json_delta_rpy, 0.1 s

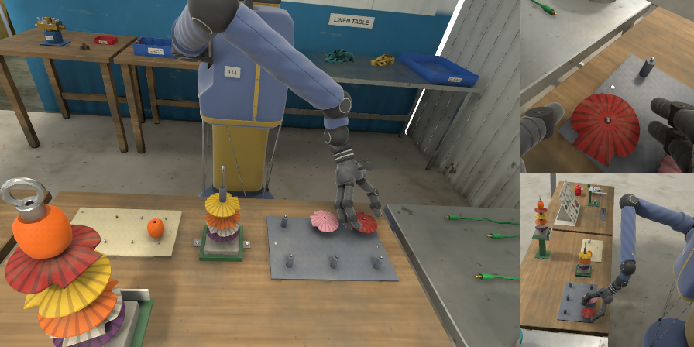R 753 378 56, 66 33 -67, 54 -83 12, 102, tips 0 -63 176, 15 61 178, -15 61 178. Base. Camera 1361 -14 655, -80 8 -60, 4 100 9

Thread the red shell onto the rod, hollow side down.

{"arm": {"position": {"x": -0.2, "y": 0.0, "z": -3.3}}}
